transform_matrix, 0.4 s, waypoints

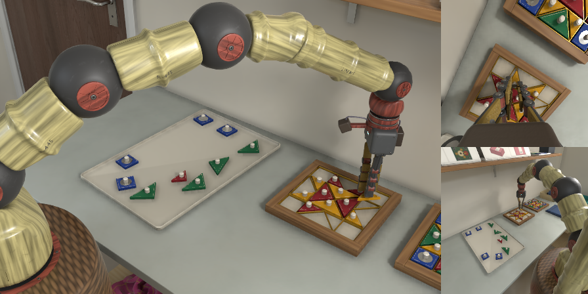R 802 -209 75, 0 0 -100, -67 -74 0, 11. Base. Camera -62 -757 832, 51 66 -56, 80 -61 1
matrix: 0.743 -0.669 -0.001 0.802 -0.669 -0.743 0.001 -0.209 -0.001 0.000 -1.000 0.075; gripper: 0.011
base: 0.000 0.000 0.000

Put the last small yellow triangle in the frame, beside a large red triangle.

matrix: 0.740 -0.672 0.006 0.803 -0.672 -0.740 -0.005 -0.211 0.008 -0.001 -1.000 0.075; gripper: 0.008
